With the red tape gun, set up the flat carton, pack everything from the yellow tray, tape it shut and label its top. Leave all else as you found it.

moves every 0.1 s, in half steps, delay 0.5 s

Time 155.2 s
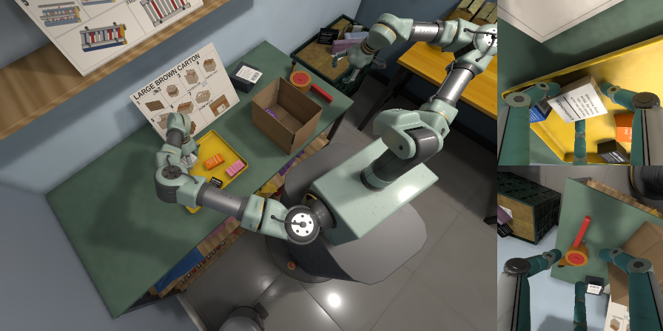C566 R593684436481594529416500446065t500460647i535520647m465520646e673634404 L424735362489598485561519577067t500542646i536479646m465480646e443654305

L502464498
L506432500500498500500
L532396508500488500500
L564380514500476500500
L600378524500464500500
L622382530500454500500
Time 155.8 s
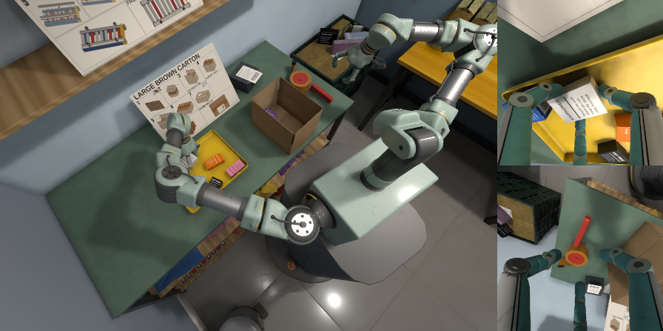C566 R593684436481594529416500446065t500460647i535520647m465520646e673634404 L424735362489598485561519577060t500538646i533481646m468482646e443654304

L636386533498448500500
L642388535498446500500i483508495m516507495
L644390535498446500500
L646390535500446500500e542452552
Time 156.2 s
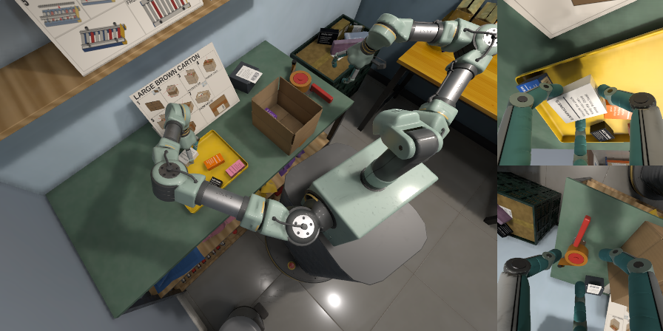C566 R592684436481594529416500446065t500460647i535520647m465520646e673634404 L429721364490598485556518581059t500538646i533482646m468482646e444647304

L646390535500446500500
L646392533500446498500
L646400535500446498500
L650414539500444498500
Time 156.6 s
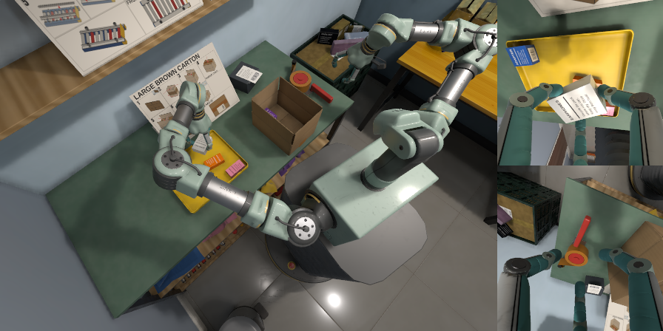C566 R593684436481594529416500446065t500460647i535520647m465520646e673634404 L449703369494598482532519593059t500538646i533482646m468482646e448636308

L656438545500444500500
L664462551500444500500t500492498i482506495m518506495
L668482553500446498500
L670492555500446498500m519505495
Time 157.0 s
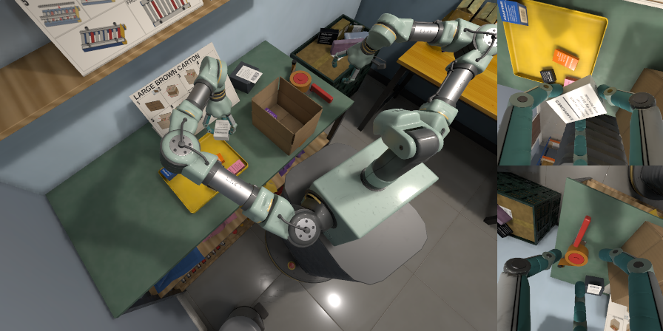C566 R593684436481594529416500446065t500460647i535520647m465520646e673634404 L472687375499598482505518598059t500538646i533481646m468482646e454628316

L672496555500444498500i481505495
L670498555500444498500t500495499i481504495
L666506553500444500500m519504495
L652520549500448498500
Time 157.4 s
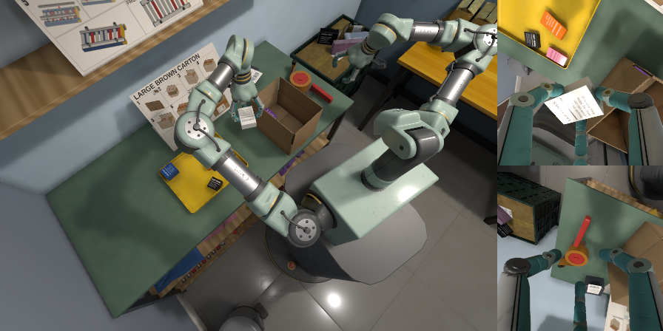C566 R593684436481594529416500446065t500460647i535520647m465520646e673634404 L496678382504598482476518595055t500533645i533483646m468483646e464624326

L618554536500460500500i481504495
L580592520
L550624500t500496499i481503495
L534638486m519504495
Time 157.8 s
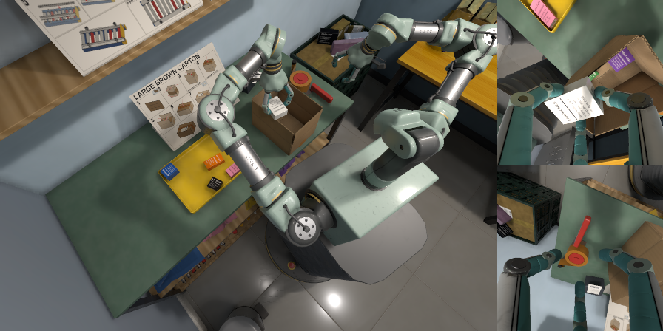C566 R593684437481594529416500446065t500460647i535520647m465520646e673634404 L522677391509598484450519585055t500533645i533483646m468483646e476626340

L530642476m519503495
L530638474502500498500e490610520
L524634476t500497500i481503495e494602516
L516628484e494598510
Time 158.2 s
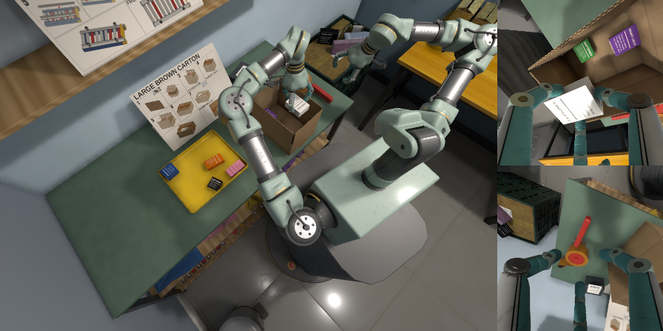C566 R593684437481594529416500446065t500460647i535520647m465520646e672633404 L541686397512598485434519573055t500533645i533482646m468482646e487632351

L508618490
L502608494t500498499i481502495m519503495
L500588494m519502495
L500566494
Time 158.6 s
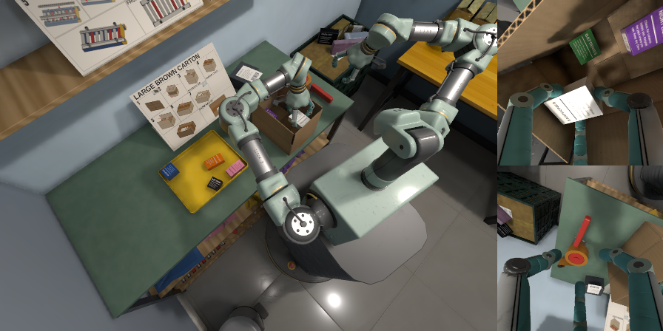C566 R593684436481594529416500446065t500460647i535520647m465520646e672633404 L545708394512598486433519572055t500533645i533482646m468482646e486646355

L500538496
Lt500498500m520502495
hold
L500500496
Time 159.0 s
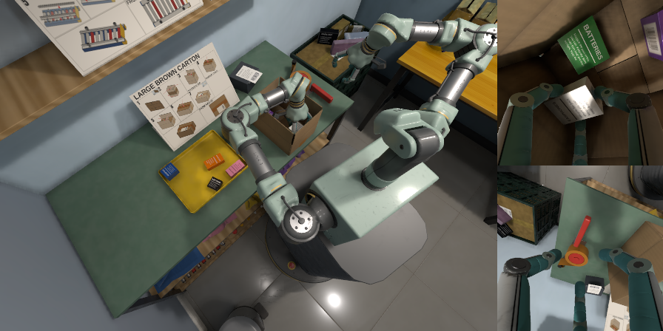C566 R593684437481594529416500446065t500460647i535520647m465520646e673634404 L547727393513598486433519572056t500533645i532482646m468482646e485660357

hold
hold
Lt500499500i491502498m510502498
Lt500500499i500500501m501500500
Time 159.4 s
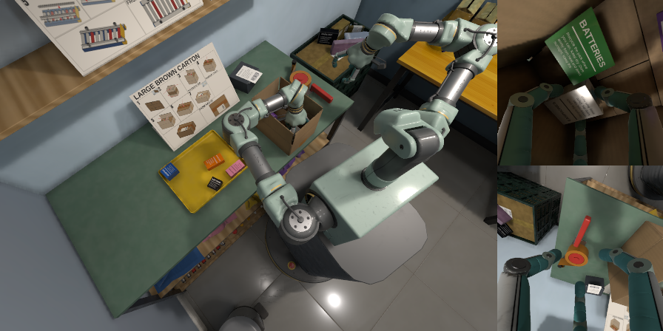C566 R593684437481594529416500446065t500460647i535520647m465520646e673634404 L547733393513598486433519572056t500533645i532482646m468482646e485666357

Lt500502500i501499500m499499500
Lt500503500i502498500m498498500
Lt500504500i502498499m497497500
Lt500507501i504496500m495496500
Lt500507501i504497500
Li502499501m498498501
